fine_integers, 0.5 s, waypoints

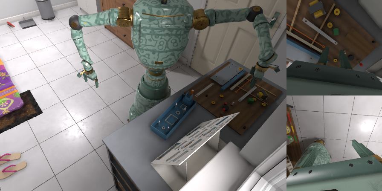R 103 -523 682, 0 0 -100, -56 -83 0, 110. L 368 575 963, 2 2 -100, 89 -45 1, 33. Base. Camera 1258 -140 1798, -68 2 -73, 0 100 3
10265,-52280,68248,30032,-9202,43,11000,36760,57543,96298,-26718,-16452,-405,3331,0,0,0

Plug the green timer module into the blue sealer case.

10246,-52309,68220,30034,-9201,49,11000,38923,61837,86501,-23885,-20386,-75,3331,-5,1,2
